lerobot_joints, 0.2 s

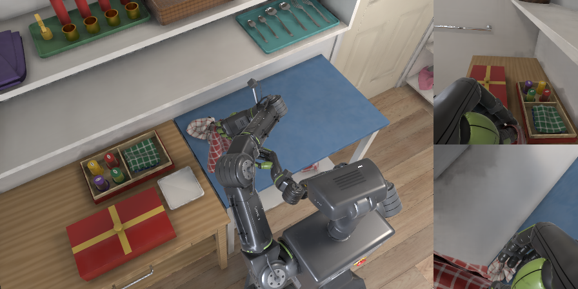R joints 38 20 -72 129 -38 -92 152, 460 3 992, 77 62 -12, 63 -78 0, 25, tips 15 28 124, 21 68 125, 4 69 125, -12 68 121, -28 70 109. L joints 136 -1 -121 79 94 -110 172, 539 98 1179, 64 23 -73, 22 -97 -11, 0, tips 15 -39 125, 21 -52 126, 4 -47 125, -13 -47 122, -27 -49 109. Torso joints 373. Base. Camera -127 440 2206, 49 -24 -84, -49 -87 -4
{"right_j1.pos": 37.8, "right_j2.pos": 20.1, "right_j3.pos": -72.2, "right_j4.pos": 128.9, "right_j5.pos": -37.8, "right_j6.pos": -91.9, "right_j7.pos": 151.6, "right_grip.pos": 27, "right_thumb_x.pos": 15.1, "right_thumb_y.pos": 27.7, "right_thumb_z.pos": 124.3, "right_index_x.pos": 21.2, "right_index_y.pos": 67.7, "right_index_z.pos": 125.3, "right_middle_x.pos": 3.9, "right_middle_y.pos": 68.7, "right_middle_z.pos": 125.2, "right_ring_x.pos": -12.4, "right_ring_y.pos": 67.7, "right_ring_z.pos": 121.4, "right_little_x.pos": -27.8, "right_little_y.pos": 69.7, "right_little_z.pos": 109.2, "left_j1.pos": 136.1, "left_j2.pos": -1.3, "left_j3.pos": -121.4, "left_j4.pos": 78.6, "left_j5.pos": 93.7, "left_j6.pos": -109.7, "left_j7.pos": 172.1, "left_grip.pos": 0, "left_thumb_x.pos": 15.2, "left_thumb_y.pos": -39.2, "left_thumb_z.pos": 124.7, "left_index_x.pos": 21.3, "left_index_y.pos": -51.6, "left_index_z.pos": 125.9, "left_middle_x.pos": 3.7, "left_middle_y.pos": -46.9, "left_middle_z.pos": 125.2, "left_ring_x.pos": -12.8, "left_ring_y.pos": -47.1, "left_ring_z.pos": 121.9, "left_little_x.pos": -27.4, "left_little_y.pos": -48.7, "left_little_z.pos": 109.3, "t1.pos": 373.3, "forward.pos": 0.0, "left.pos": 0.0, "turn_left.pos": 0.0}

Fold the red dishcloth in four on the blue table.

{"right_j1.pos": 34.9, "right_j2.pos": 15.4, "right_j3.pos": -70.1, "right_j4.pos": 123.6, "right_j5.pos": -43.2, "right_j6.pos": -91.4, "right_j7.pos": 151.2, "right_grip.pos": 28, "right_thumb_x.pos": 14.7, "right_thumb_y.pos": 24.9, "right_thumb_z.pos": 124.1, "right_index_x.pos": 21.2, "right_index_y.pos": 67.4, "right_index_z.pos": 125.2, "right_middle_x.pos": 3.9, "right_middle_y.pos": 67.7, "right_middle_z.pos": 125.2, "right_ring_x.pos": -12.5, "right_ring_y.pos": 67.6, "right_ring_z.pos": 121.5, "right_little_x.pos": -27.8, "right_little_y.pos": 69.5, "right_little_z.pos": 109.2, "left_j1.pos": 136.1, "left_j2.pos": -1.2, "left_j3.pos": -121.4, "left_j4.pos": 78.7, "left_j5.pos": 93.7, "left_j6.pos": -109.7, "left_j7.pos": 172.2, "left_grip.pos": 0, "left_thumb_x.pos": 16.2, "left_thumb_y.pos": -53.2, "left_thumb_z.pos": 119.7, "left_index_x.pos": 20.1, "left_index_y.pos": -41.7, "left_index_z.pos": 122.1, "left_middle_x.pos": 4.0, "left_middle_y.pos": -42.8, "left_middle_z.pos": 123.5, "left_ring_x.pos": -12.8, "left_ring_y.pos": -47.0, "left_ring_z.pos": 121.9, "left_little_x.pos": -28.0, "left_little_y.pos": -49.6, "left_little_z.pos": 109.2, "t1.pos": 373.6, "forward.pos": 0.0, "left.pos": 0.0, "turn_left.pos": 0.0}
